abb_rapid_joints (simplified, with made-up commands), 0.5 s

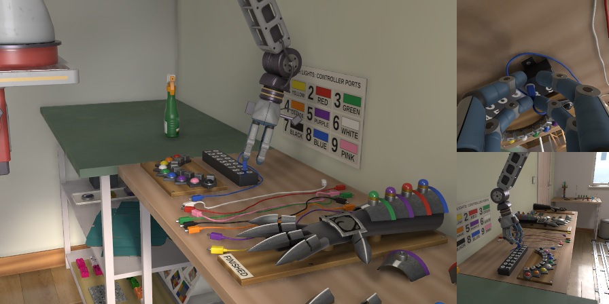R joints -8 73 78 2 46 123, 697 85 61, -30 -1 -96, -43 -89 14, 10, tips 18 -15 145, 18 12 144, -18 8 145, -18 -8 144. Torso joints 599. Base. Camera 81 -1144 451, 39 88 -26, 92 -40 1
MoveAbsJ [-8.0,73.5,77.6,2.3,46.1,123.0], v10, fine, tool0;
g_MoveTo 10.4;
Set_thumb [18.4,-14.6,144.8];
Set_index [18.4,11.8,144.3];
Set_middle [-18.4,8.5,145.3];
Set_ring [-18.4,-7.8,144.0];
Set_torso [598.7];
Set_base [0.0,0.0,0.0];

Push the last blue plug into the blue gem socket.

MoveAbsJ [-8.3,68.5,80.1,1.7,49.5,99.5], v100, fine, tool0;
g_MoveTo 16.9;
Set_thumb [18.4,-16.2,146.3];
Set_index [18.4,16.7,146.6];
Set_middle [-18.4,16.5,146.8];
Set_ring [-18.4,-16.9,147.2];
Set_base [0.0,-0.2,0.0];
